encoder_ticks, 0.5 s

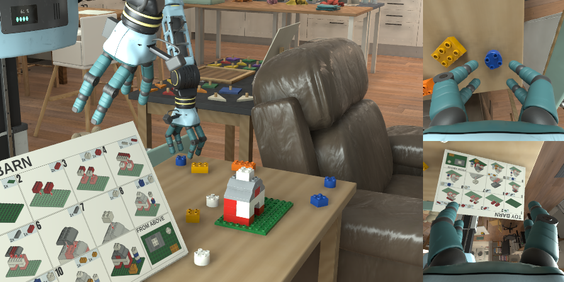R joints 106 24 -116 51 121 -107 108, 531 -234 381, -39 -4 -92, 10 -99 0, 112, tips 19 -66 131, 19 66 131, -19 66 131, -19 -66 131. L joints 26 95 -93 108 63 -27 24, 194 472 38, 0 0 -100, -99 10 0, 50, tips 18 33 131, 19 -33 131, -19 -33 131, -19 33 131. Torso joints 791. Base. Camera 1178 -987 626, -50 81 -30, 85 52 1
3255,2317,732,2628,3419,832,3273,112,19,-66,131,19,66,131,-19,66,131,-19,-66,131,2348,3133,994,3281,2761,1741,2322,50,18,33,131,19,-33,131,-19,-33,131,-19,33,131,791,0,0,2048

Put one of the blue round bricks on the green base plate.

3255,2317,732,2628,3419,832,3273,112,19,-66,131,19,66,131,-19,66,131,-19,-66,131,2340,3095,988,3243,2740,1755,2342,13,18,17,130,19,-14,129,-19,-14,129,-19,14,129,791,0,0,2048
